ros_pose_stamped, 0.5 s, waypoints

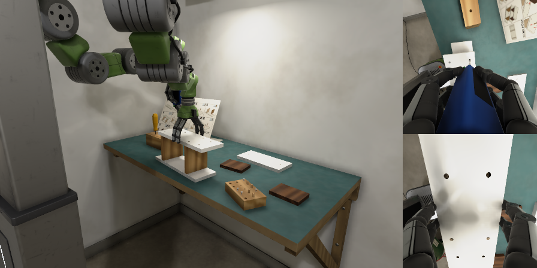R 578 128 161, 0 0 -100, 97 -22 0, 113, tips 19 -67 148, 18 63 148, -18 63 148, -18 -66 147. L 645 255 307, 0 -1 -100, 94 -35 1, 18, tips 21 15 144, 18 -18 145, -18 -17 145, -18 17 145. Base. Camera -273 -617 503, 75 59 -28, 62 -79 0
right_pose: {position: {x: 0.5778, y: 0.1276, z: 0.1615}, orientation: {x: 0.782, y: 0.623, z: 0.002, w: 0.000}}
right_gripper: {position: 0.1134}
right_thumb: {thumb_x: 0.0187, thumb_y: -0.0668, thumb_z: 0.1482}
right_index: {index_x: 0.0184, index_y: 0.0626, index_z: 0.1477}
right_middle: {middle_x: -0.0184, middle_y: 0.0627, middle_z: 0.1476}
right_ring: {ring_x: -0.0184, ring_y: -0.0660, ring_z: 0.1467}
left_pose: {position: {x: 0.6446, y: 0.2546, z: 0.3070}, orientation: {x: 0.822, y: 0.570, z: -0.002, w: 0.007}}
left_gripper: {position: 0.0176}
left_thumb: {thumb_x: 0.0210, thumb_y: 0.0152, thumb_z: 0.1443}
left_index: {index_x: 0.0184, index_y: -0.0184, index_z: 0.1450}
left_middle: {middle_x: -0.0184, middle_y: -0.0169, middle_z: 0.1452}
left_ring: {ring_x: -0.0184, ring_y: 0.0171, ring_z: 0.1453}
base: {forward: 0.0000, left: 0.0000, turn_left: 0.000}

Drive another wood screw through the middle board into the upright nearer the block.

right_pose: {position: {x: 0.5786, y: 0.1252, z: 0.1529}, orientation: {x: 0.781, y: 0.625, z: -0.003, w: 0.001}}
right_gripper: {position: 0.0985}
right_thumb: {thumb_x: 0.0186, thumb_y: -0.0279, thumb_z: 0.1502}
right_index: {index_x: 0.0184, index_y: -0.0036, index_z: 0.1380}
right_middle: {middle_x: -0.0184, middle_y: -0.0046, middle_z: 0.1370}
right_ring: {ring_x: -0.0184, ring_y: 0.0070, ring_z: 0.1357}
left_pose: {position: {x: 0.6436, y: 0.2548, z: 0.2874}, orientation: {x: 0.824, y: 0.567, z: -0.009, w: 0.005}}
left_gripper: {position: 0.0023}
left_thumb: {thumb_x: 0.0184, thumb_y: -0.0169, thumb_z: 0.1243}
left_index: {index_x: 0.0164, index_y: 0.0288, index_z: 0.1132}
left_middle: {middle_x: -0.0184, middle_y: 0.0303, middle_z: 0.1113}
left_ring: {ring_x: -0.0184, ring_y: -0.0298, ring_z: 0.1114}
base: {forward: 0.0000, left: -0.0001, turn_left: 0.000}
